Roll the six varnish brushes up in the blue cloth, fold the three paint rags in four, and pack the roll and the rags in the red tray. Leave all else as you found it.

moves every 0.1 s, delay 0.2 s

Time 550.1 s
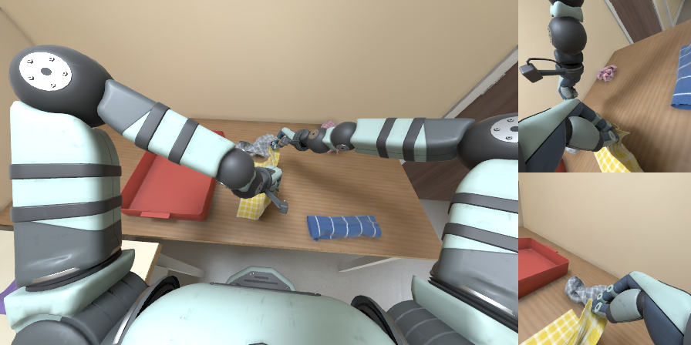C555 R516617359446584505496492600000t513533605i518539604m506541607r492536547e587543290 L513617315510599499452504412000t514469606i516458605m506461606r491464547e442528299 E505555

R514511498500500497500 L513512498
R514511498500500497500 L512511498500500499500
R512510498500500497500 L511511498
R510509498500500497500 L508510498500501499500
R506505499 L504505498
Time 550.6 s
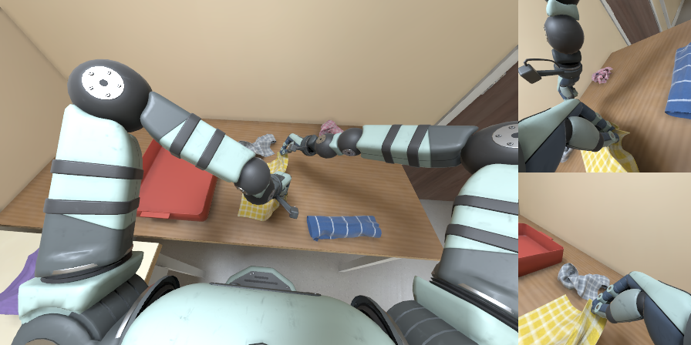C555 R524624359452587504496493600000t513533605i518539604m506541607r492536547e590546289 L520624314512599499452505412000t514469606i516458605m506461606r491464547e451532302 E505555

L501501499501500499500
hold
L499499498500500500500
hold
L499499499
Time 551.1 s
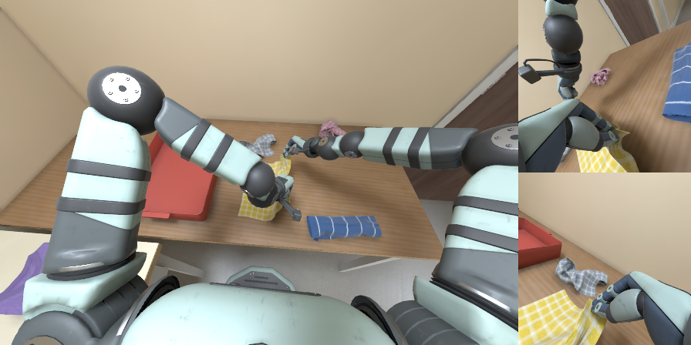C555 R527626359453588504495493600000t513533605i518539604m506541607r492536547e591546289 L522626314513599499451506413000t514469606i516458605m506461606r491464547e454535304 E505555

hold
hold
R498499499
R497499499 L498499500
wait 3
R503502496499501498500 L499502496500501500500
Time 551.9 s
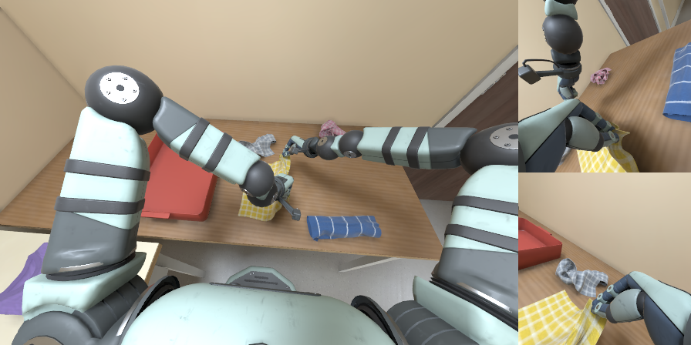C555 R526626359453588504495493600000t513533605i518539604m506541607r492536547e591546289 L522626314513599499451506413000t514469606i516458605m506461606r491464547e453535303 E505555

R507504493499503497500 L499505493
R509505493499503497500 L500506492500502499500
R509507493498503496500 L501507493
R509508493498504496500 L501508494501502500500
R509508494498504496500 L502509494501503500500
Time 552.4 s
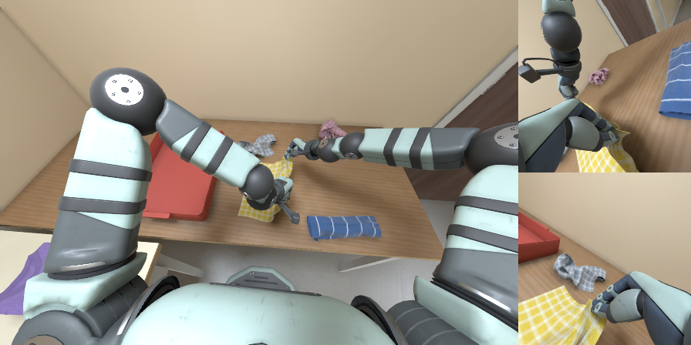C555 R529628357456590504498495600000t513533605i518539604m506541607r492536547e591545288 L522628312514599499450506414000t514469606i516458605m506461606r491464547e454536304 E505555

R510509495498503494500 L504510495500503500500e502513506
R510511496498502492500 L506510496500502499500
R507510497499501492500 L506509497500502499500
R504507498499501492500 L505508497500502498500
R495502499499500493500 L496503499500500496500
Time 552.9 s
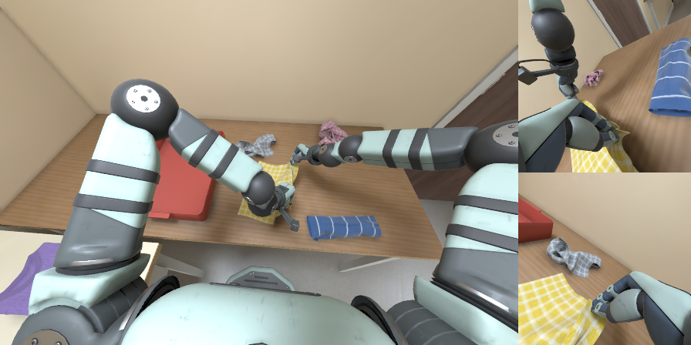C555 R535633354466594503504499600000t514533605i518539604m506541606r492536547e590544289 L524633310514599499446506416000t514469606i516458605m506461606r491464547e457541306 E505555

R485498502500500494500 L486498502499497495500
R478496503500500495500m497488493 L479497503499496494500
R476496504500500495500 L476498504499496493500
R478499504500500495500 L477499504498496493500
R480502503500500496500 L479501503498495493500
